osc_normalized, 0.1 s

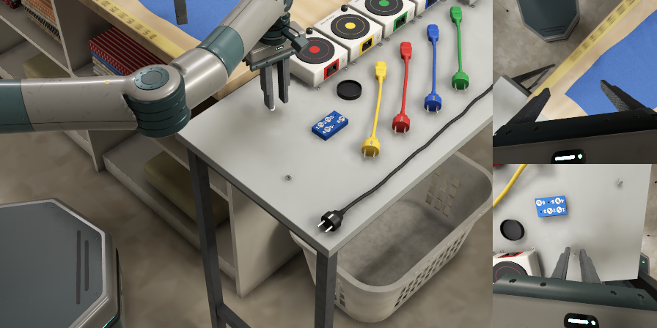R 727 -105 41, 2 -4 -100, -93 -38 0, 24. L 550 162 129, 0 0 -100, 0 100 0, 128. Camera 546 -1374 1235, 6 67 -74, 99 -13 -4

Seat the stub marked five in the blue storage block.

[0.002, 0.001, -0.002, 0.001, 0.005, 0.007, 0.62, 0.000, 0.000, 0.000, 0.000, 0.000, 0.000, -1.00]
